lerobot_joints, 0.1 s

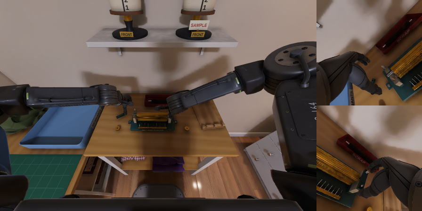R joints 109 23 -128 116 51 -65 114, 498 -70 114, 0 -1 -100, 99 -11 0, 59, tips 13 3 105, 20 76 105, 5 73 105, -8 34 52, -18 33 47. L joints 100 52 -114 120 49 -61 80, 511 170 140, 0 0 -100, -100 6 0, 74, tips 12 4 105, 19 -83 105, 5 -82 105, -8 -34 56, -18 -33 50. Torso joints 721. Base. Head 0 49. Camera 133 1 588, 66 0 -75, 0 -100 0
{"right_j1.pos": 108.5, "right_j2.pos": 23.1, "right_j3.pos": -128.4, "right_j4.pos": 116.1, "right_j5.pos": 51.2, "right_j6.pos": -64.7, "right_j7.pos": 114.3, "right_grip.pos": 73, "right_thumb_x.pos": 12.9, "right_thumb_y.pos": 3.3, "right_thumb_z.pos": 104.5, "right_index_x.pos": 20.3, "right_index_y.pos": 76.4, "right_index_z.pos": 105.2, "right_middle_x.pos": 5.3, "right_middle_y.pos": 73.1, "right_middle_z.pos": 104.9, "right_ring_x.pos": -8.4, "right_ring_y.pos": 34.0, "right_ring_z.pos": 51.8, "right_little_x.pos": -18.3, "right_little_y.pos": 33.3, "right_little_z.pos": 47.0, "left_j1.pos": 99.8, "left_j2.pos": 51.6, "left_j3.pos": -113.9, "left_j4.pos": 120.4, "left_j5.pos": 48.5, "left_j6.pos": -61.4, "left_j7.pos": 79.8, "left_grip.pos": 92, "left_thumb_x.pos": 12.4, "left_thumb_y.pos": 4.1, "left_thumb_z.pos": 104.6, "left_index_x.pos": 19.5, "left_index_y.pos": -82.7, "left_index_z.pos": 104.9, "left_middle_x.pos": 5.4, "left_middle_y.pos": -82.1, "left_middle_z.pos": 104.8, "left_ring_x.pos": -8.0, "left_ring_y.pos": -34.3, "left_ring_z.pos": 55.5, "left_little_x.pos": -17.7, "left_little_y.pos": -32.8, "left_little_z.pos": 49.8, "t1.pos": 720.8, "forward.pos": 0.0, "left.pos": 0.0, "turn_left.pos": 0.0, "pan.pos": 0.1, "tilt.pos": 48.8}

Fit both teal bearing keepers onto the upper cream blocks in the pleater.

{"right_j1.pos": 112.8, "right_j2.pos": 27.3, "right_j3.pos": -129.0, "right_j4.pos": 120.2, "right_j5.pos": 52.0, "right_j6.pos": -62.0, "right_j7.pos": 109.5, "right_grip.pos": 90, "right_thumb_x.pos": 12.9, "right_thumb_y.pos": -3.8, "right_thumb_z.pos": 104.5, "right_index_x.pos": 20.3, "right_index_y.pos": 83.1, "right_index_z.pos": 105.2, "right_middle_x.pos": 5.3, "right_middle_y.pos": 82.1, "right_middle_z.pos": 104.9, "right_ring_x.pos": -8.4, "right_ring_y.pos": 34.0, "right_ring_z.pos": 53.3, "right_little_x.pos": -17.8, "right_little_y.pos": 33.3, "right_little_z.pos": 48.0, "left_j1.pos": 101.2, "left_j2.pos": 56.0, "left_j3.pos": -115.4, "left_j4.pos": 117.2, "left_j5.pos": 52.9, "left_j6.pos": -52.5, "left_j7.pos": 65.9, "left_grip.pos": 91, "left_thumb_x.pos": 12.6, "left_thumb_y.pos": 3.5, "left_thumb_z.pos": 104.5, "left_index_x.pos": 19.4, "left_index_y.pos": -82.9, "left_index_z.pos": 104.8, "left_middle_x.pos": 5.3, "left_middle_y.pos": -82.3, "left_middle_z.pos": 104.8, "left_ring_x.pos": -8.0, "left_ring_y.pos": -34.3, "left_ring_z.pos": 55.7, "left_little_x.pos": -17.4, "left_little_y.pos": -32.9, "left_little_z.pos": 49.4, "t1.pos": 719.1, "forward.pos": 0.2, "left.pos": 0.0, "turn_left.pos": 0.0, "pan.pos": 0.2, "tilt.pos": 48.8}
